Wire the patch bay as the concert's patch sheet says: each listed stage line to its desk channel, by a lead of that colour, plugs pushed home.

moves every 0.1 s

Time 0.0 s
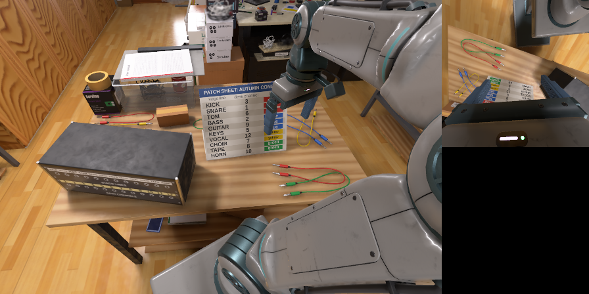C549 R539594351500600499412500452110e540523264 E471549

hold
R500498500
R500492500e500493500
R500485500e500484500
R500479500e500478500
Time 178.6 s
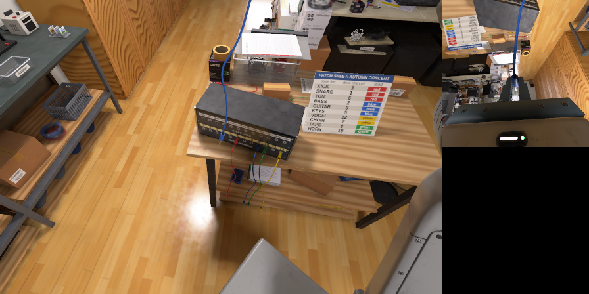C553 R516522381508571570401500511013e552527276 E542553

hold
hold
hold
hold
hold
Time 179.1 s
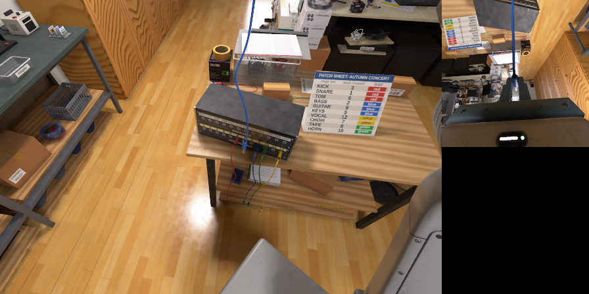C553 R516522381508571570401500511013e552527276 E542553

R497499501502500500500
R492499503504499500500
R485501506507498499500
R481505509509497499500
R481512509508498499500
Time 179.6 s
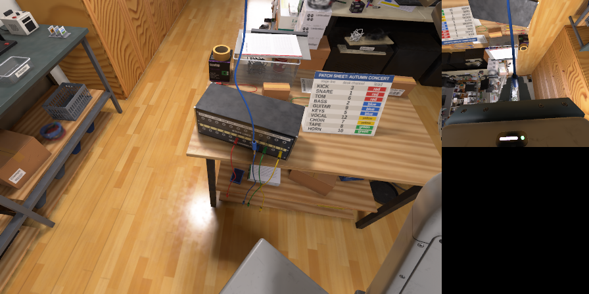C553 R511523383507564576400500509013e551526274 E542553

R484520507505499500500
R489528505502500500500
R494532504500501500500
R491534505501501500500
R486535507503500500500e500501503
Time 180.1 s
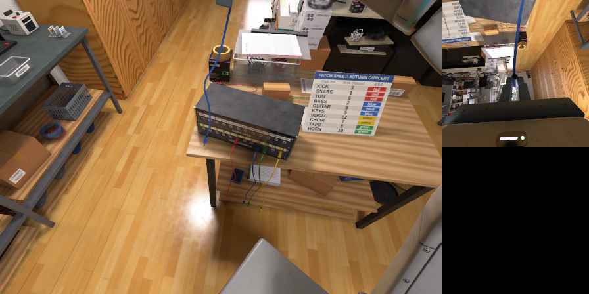C553 R505536386508560579400500510013e551525272 E542553

R481541509505500500500e499503506
R481548510505500500500
R486557508501501500500
R493564505497503501500
R499567503494504501500
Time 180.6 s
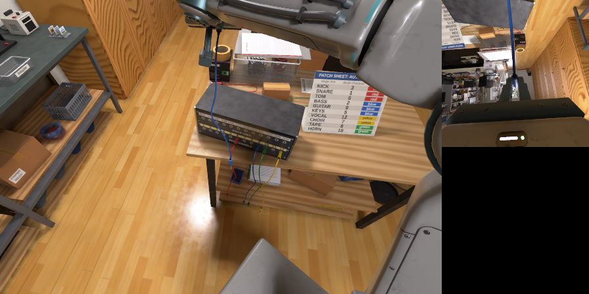C553 R497561391509556582401500511013e550527277 E542553

R502568502492504501500e500512523
R502569501492504501500e501515525
R502570501492504501500e499517526
R501569501492504501500e497519527
R502568501492505502500e496522528
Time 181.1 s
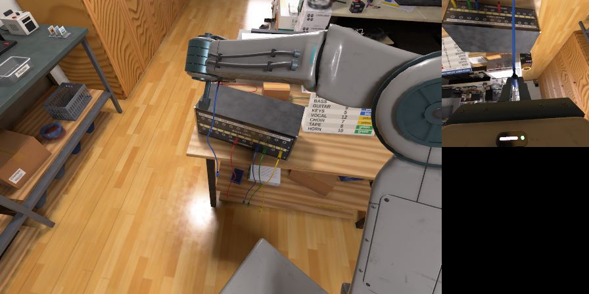C553 R498602392514568572402500519013e549535290 E542553

R502568501493505502500e496524529
R502568501493504502500e496527529
R501569501493504502500e495529530
R502569501492504502500e494532529
R502568502493504502500e494535529
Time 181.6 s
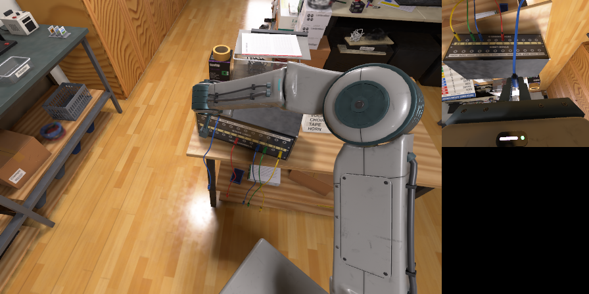C553 R499638392518577561404500528013e546550305 E542553

R503567504493504502500e495538528
R504566507494504502500e495541527
R505564510495503502500
R505559510496502502500
R504552509496502502500
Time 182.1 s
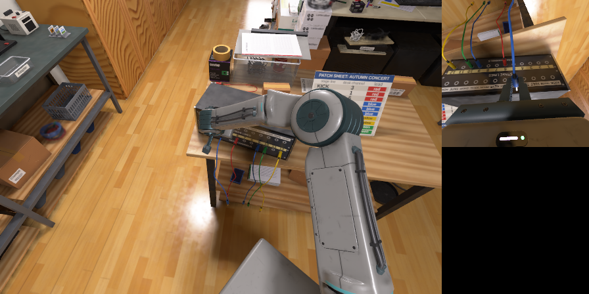C553 R501673396519584551406500534013e543571319 E542553

R503544507497502502500
R503538505497502501500
R502534505498502501500e497528509
R503532507498502501500e499530509
R504528509
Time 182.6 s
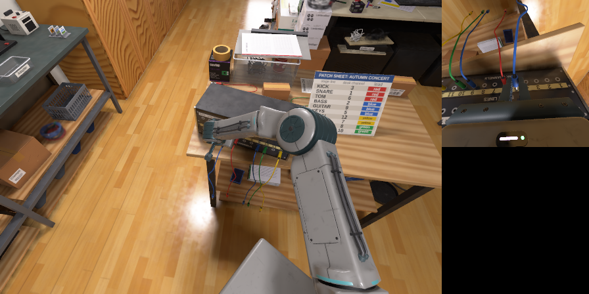C553 R502693399519587546407500537013e541588325 E542553

R505523510
R503515508
R502509505
R501504502
hold
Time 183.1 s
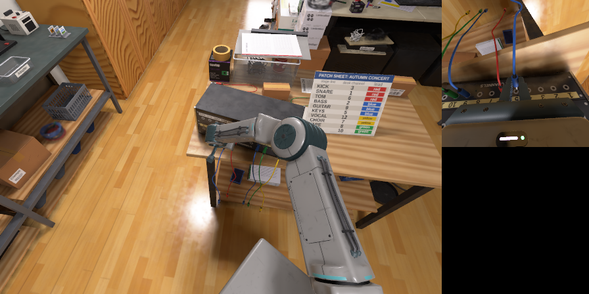C553 R504701403519587546407500538013e540595326 E542553

hold
hold
hold
hold
hold
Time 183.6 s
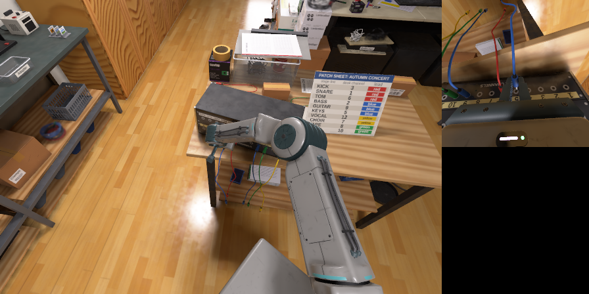C553 R504701403519587546407500538013e540595326 E542553

hold
hold
hold
hold
hold
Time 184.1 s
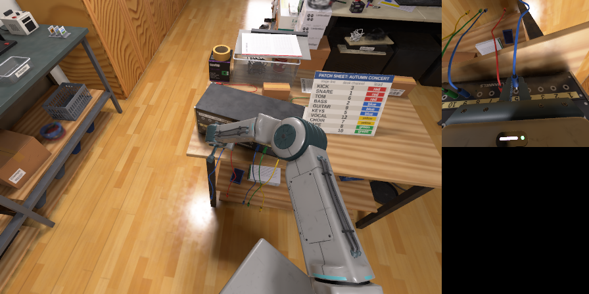C553 R504701403519587546407500538013e540595326 E542553

hold
R501500501
R502500502
R503501503501500500500
R503501503
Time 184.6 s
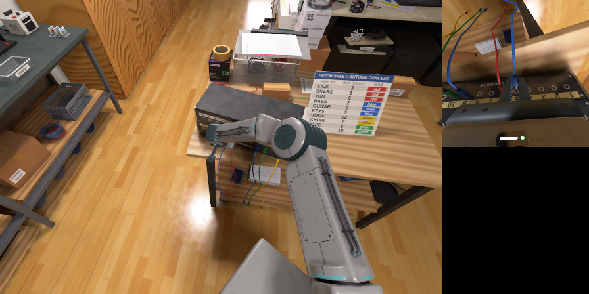C553 R504701404519587546407500538013e540596326 E542553

R503501504501500499500
R503500505
R502500505
R502500505
R502500505
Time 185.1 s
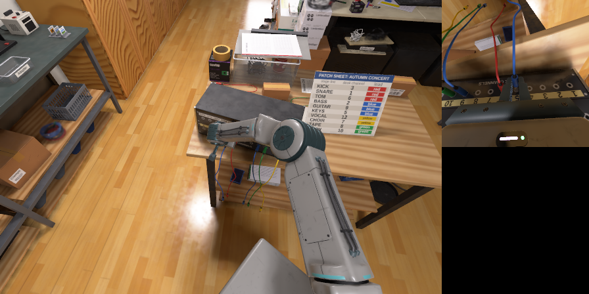C553 R506702406519586547407500538013e540597326 E542553

R503499506
R502499506
R502499506
R502499506
R503499507
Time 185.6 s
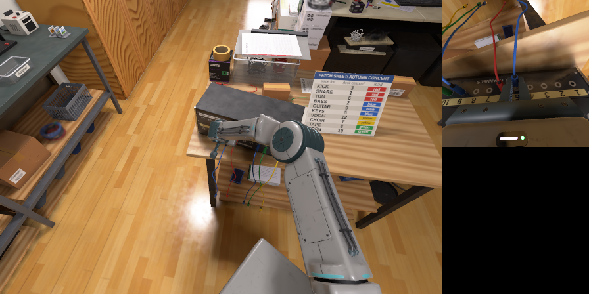C553 R507702409519586546407501538013e540599327 E542553

R503499508501499500500
R502499507
R502499507
R503499509
R504499511
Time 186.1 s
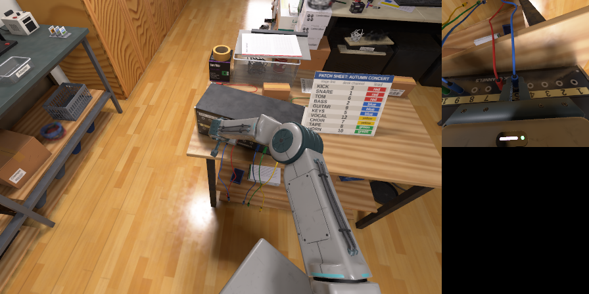C553 R508702411519587546407501538013e540601327 E542553

R504499512
R503499511
R502499507
hold
hold
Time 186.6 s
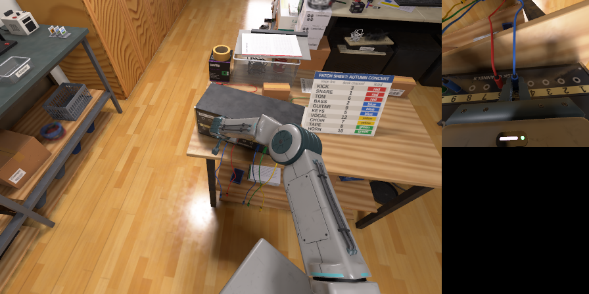C553 R508702413519587546407501538013e540602327 E542553

hold
hold
hold
hold
hold
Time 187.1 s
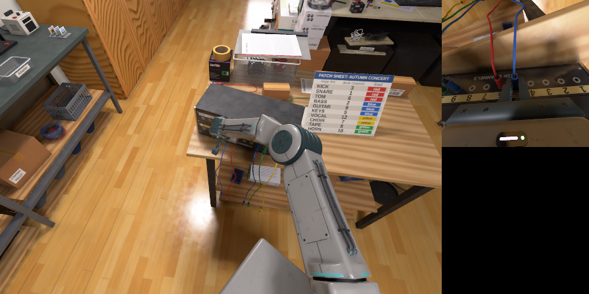C553 R508702413519587546407501538013e540602327 E542553

hold
hold
hold
hold
hold
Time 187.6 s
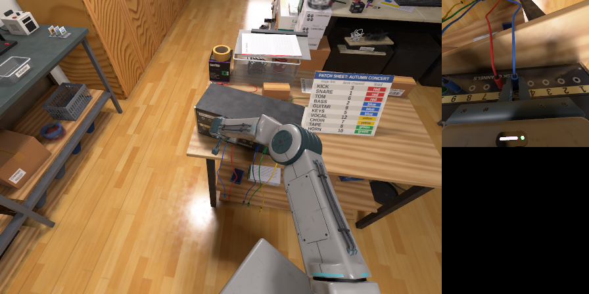C553 R508702413519587546407501537013e540602327 E542553

hold
hold
hold
hold
R501499503501500500510
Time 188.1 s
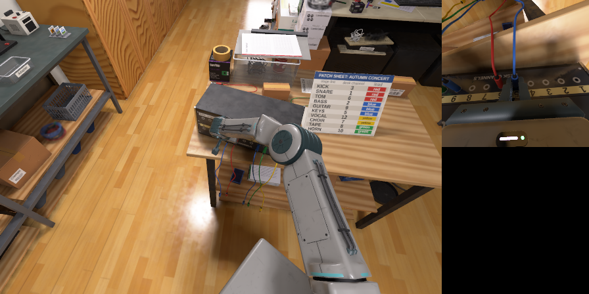C553 R508702413519587546407501537013e540602327 E542553

R501500502
hold
R499499497
R498494495
R496489491500499500500
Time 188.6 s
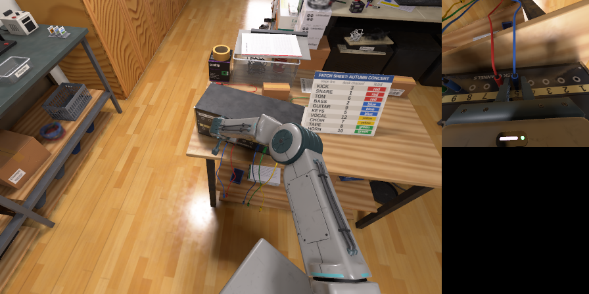C553 R508701412519586547407500537023e541601327 E542553

R492478482500496500500e509473496
R489469475500491500500
R487463472500482501500
R486463472499474500503
R486466473498469500500
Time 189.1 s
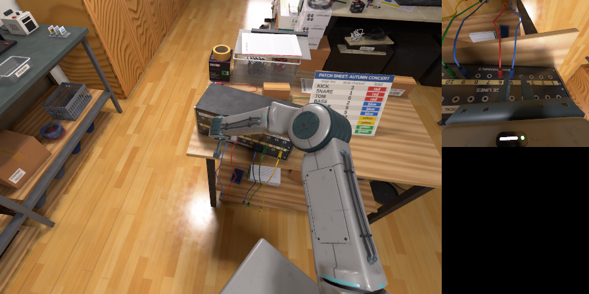C553 R503688402509586550402500519023e548581323 E542553

R486468475498468500500
R486469476498467500500e530475487
R486468475499467499500e532481488
R487468474498467499500
R486467473497467499500
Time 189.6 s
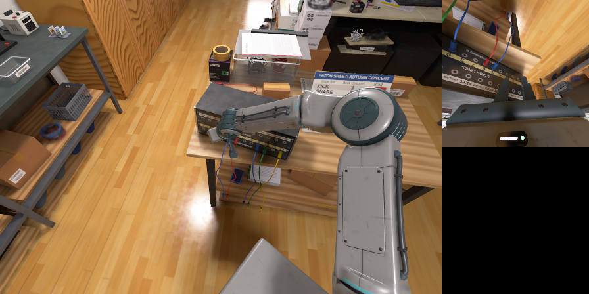C553 R496671389482588545407501462026e563568316 E542553

R486464471496468498500
R486462468495468496503e529503493
R486460466495468494500e522504495
R486458465494468493500e512502497
R486455463494469491500e500494497
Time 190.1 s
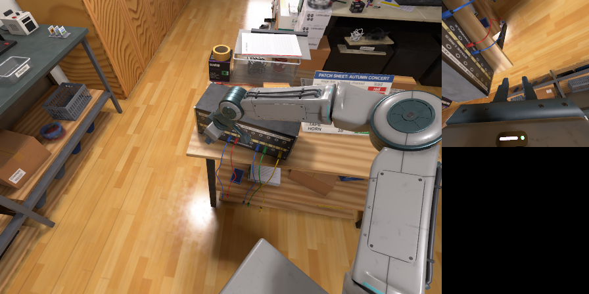C553 R488649371469593520448501415029e575567312 E542553

R486454462495470489500e491489497
R487457464496473489500
R490463470497477490500
R493473478498483493500
R495483487499489495500
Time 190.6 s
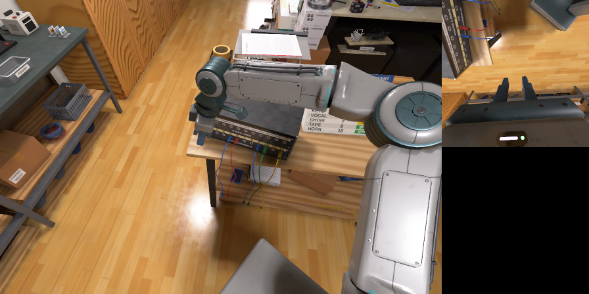C553 R482629355480598503490501401029e569560310 E542553

R498492494
hold
hold
hold
B501500498
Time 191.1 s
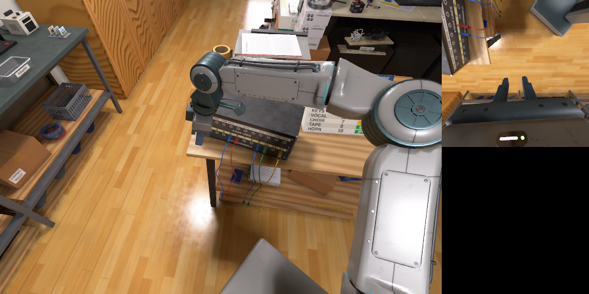C553 R482627353482598501494500400029e568559310 E542553

B504500494
R501500500 B508500487
B513500478
B518500471
B522499464
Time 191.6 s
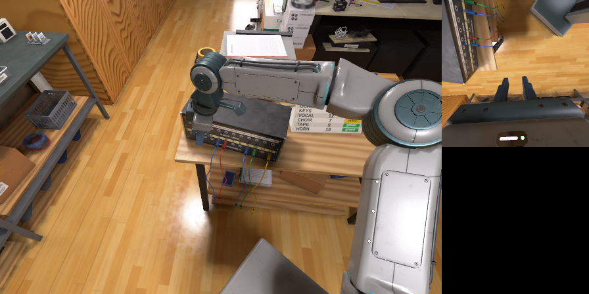C553 R482627353483598501494500400029e566559309 E542553

B526499458
R502500500 B530499452
B534498448
B538498441
B541498436
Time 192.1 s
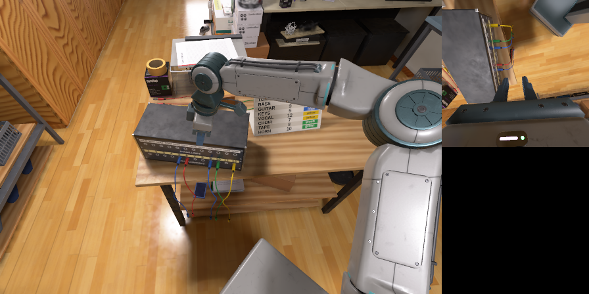C553 R482627353482598501494500400029e565559308 E542553

B544497432
B546497426
B549496423
R501499500 B551496421
R501499500 B552496418
